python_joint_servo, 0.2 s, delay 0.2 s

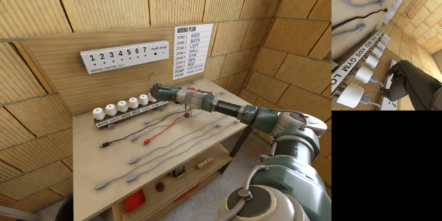R joints 35 79 -43 102 14 15 -21, 625 -315 158, 100 -5 -4, 6 100 7, 17, tips 15 25 124, 15 69 125, 7 44 74, -10 40 66, -22 39 59. Torso joints 649. Base. Head -33 41. Camera 124 -51 499, 64 -41 -65, -54 -84 0
arm.servo_j([0.606, 1.373, -0.757, 1.785, 0.244, 0.268, -0.367])
arm.gripper.move(0.017)
arm.move_thumb(0.015, 0.025, 0.124)
arm.move_index(0.015, 0.069, 0.125)
arm.move_middle(0.007, 0.044, 0.074)
arm.move_ring(-0.010, 0.040, 0.066)
arm.move_little(-0.022, 0.039, 0.059)
torso.move(0.649)
base.move(0.000, 0.000, 0.000)
head.move(-0.574, 0.710)

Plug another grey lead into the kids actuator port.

arm.servo_j([0.439, 1.619, -0.576, 1.985, 0.634, 0.254, -0.585])
arm.move_thumb(0.015, 0.024, 0.124)
arm.move_middle(0.007, 0.043, 0.074)
arm.move_ring(-0.010, 0.041, 0.065)
arm.move_little(-0.021, 0.039, 0.060)
head.move(-0.572, 0.710)
